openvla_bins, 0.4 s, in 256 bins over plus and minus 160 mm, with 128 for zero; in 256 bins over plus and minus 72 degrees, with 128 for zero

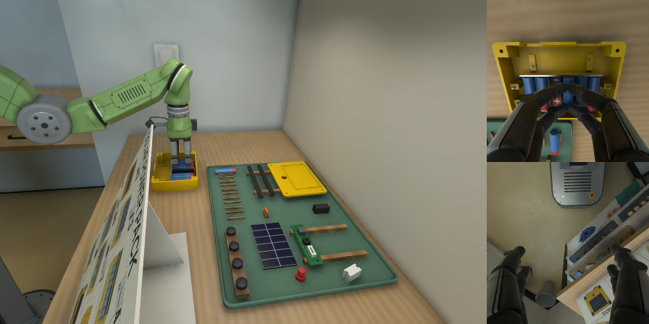R -458 166 223, -5 87 49, 54 -39 75, 126, tips 18 -74 147, 18 74 147, -18 74 147, -18 -74 147. L -186 -1 799, -4 87 49, -17 -49 86, 0, tips 18 7 146, 18 -7 147, -18 -6 147, -18 7 147. Base. Camera 1237, 5 -87 -49

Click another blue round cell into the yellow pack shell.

127 128 127 128 128 128 255 128 128 128 128 128 128 128 128 128 128 128 128 127 132 130 128 128 128 0 128 128 128 128 128 128 128 128 128 128 128 128 128 128 128
